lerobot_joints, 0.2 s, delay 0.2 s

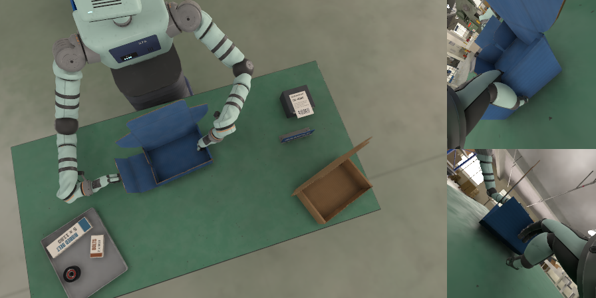R joints 38 37 5 62 151 -113 -49, 534 -264 46, 9 71 -70, 9 69 71, 44, tips 13 11 105, 18 67 105, 4 68 105. L joints 54 42 -35 92 107 -92 -14, 520 130 21, 0 7 -100, -10 99 7, 4, tips 12 -39 103, 18 -55 104, 3 -57 103. Torso joints 194. Base. Camera 856 76 1259, -23 9 -97, 37 93 0
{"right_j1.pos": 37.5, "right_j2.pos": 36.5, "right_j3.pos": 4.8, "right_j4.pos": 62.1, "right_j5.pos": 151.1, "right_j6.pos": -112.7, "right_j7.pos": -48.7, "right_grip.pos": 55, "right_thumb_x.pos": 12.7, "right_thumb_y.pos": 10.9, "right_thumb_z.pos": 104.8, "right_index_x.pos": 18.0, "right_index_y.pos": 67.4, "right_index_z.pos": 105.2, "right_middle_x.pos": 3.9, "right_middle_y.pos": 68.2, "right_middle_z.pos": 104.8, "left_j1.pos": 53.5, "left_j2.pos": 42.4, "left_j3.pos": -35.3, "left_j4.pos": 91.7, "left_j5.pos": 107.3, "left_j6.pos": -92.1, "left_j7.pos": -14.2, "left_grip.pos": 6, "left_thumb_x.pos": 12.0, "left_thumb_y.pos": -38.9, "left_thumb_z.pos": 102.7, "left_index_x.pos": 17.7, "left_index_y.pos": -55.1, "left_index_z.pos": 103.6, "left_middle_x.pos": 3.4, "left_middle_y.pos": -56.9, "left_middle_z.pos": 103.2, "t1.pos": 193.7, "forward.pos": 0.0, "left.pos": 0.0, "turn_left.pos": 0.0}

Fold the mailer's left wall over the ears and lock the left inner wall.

{"right_j1.pos": 37.6, "right_j2.pos": 34.9, "right_j3.pos": 3.6, "right_j4.pos": 69.3, "right_j5.pos": 148.6, "right_j6.pos": -108.4, "right_j7.pos": -45.4, "right_grip.pos": 54, "right_thumb_x.pos": 13.3, "right_thumb_y.pos": 11.4, "right_thumb_z.pos": 104.7, "right_index_x.pos": 18.0, "right_index_y.pos": 67.6, "right_index_z.pos": 105.2, "right_middle_x.pos": 2.9, "right_middle_y.pos": 67.1, "right_middle_z.pos": 105.8, "left_j1.pos": 53.1, "left_j2.pos": 42.1, "left_j3.pos": -35.3, "left_j4.pos": 91.2, "left_j5.pos": 107.0, "left_j6.pos": -91.8, "left_j7.pos": -14.8, "left_grip.pos": 0, "left_thumb_x.pos": 15.9, "left_thumb_y.pos": -59.2, "left_thumb_z.pos": 91.7, "left_index_x.pos": 17.4, "left_index_y.pos": -45.3, "left_index_z.pos": 100.3, "left_middle_x.pos": 3.5, "left_middle_y.pos": -54.2, "left_middle_z.pos": 103.1, "t1.pos": 193.4, "forward.pos": -0.1, "left.pos": 0.0, "turn_left.pos": 0.0}
